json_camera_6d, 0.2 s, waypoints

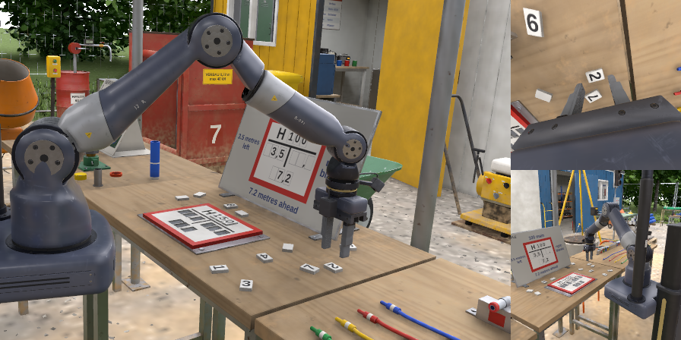R 171 165 1176, -6 97 25, 59 24 -77, 45. Base. Camera 486, 6 -97 -24
{"arm": {"position": [0.171, 0.165, 1.176], "rotation": [0.802, -0.100, 0.589, 0.594, 0.239, -0.768], "gripper": 0.045}, "base": [0.000, 0.000, 0.000]}

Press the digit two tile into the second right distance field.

{"arm": {"position": [0.169, 0.174, 1.179], "rotation": [0.800, -0.101, 0.591, 0.597, 0.238, -0.766], "gripper": 0.045}, "base": [0.000, 0.000, 0.000]}
